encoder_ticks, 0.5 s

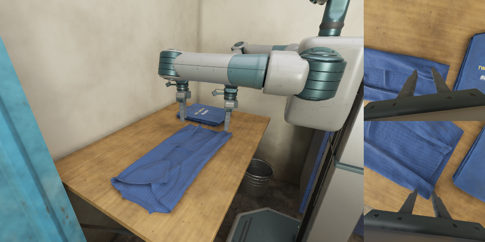R joints 94 30 -118 134 -108 69 88, 410 -118 63, 2 1 -100, 33 -95 0, 46. L joints 92 8 -106 79 -83 76 -92, 641 -26 101, -3 0 -100, 33 -94 -1, 46. Torso joints 724. Base. Camera 110 849 538, 48 -78 -41, -85 -52 -1
3117,2388,707,3573,820,2836,3048,46,3094,2141,845,2941,1100,2909,1004,46,724,0,0,2048

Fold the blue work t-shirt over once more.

3071,2386,709,3563,776,2851,3207,46,3039,2031,845,2819,1081,2898,849,46,722,0,0,2048
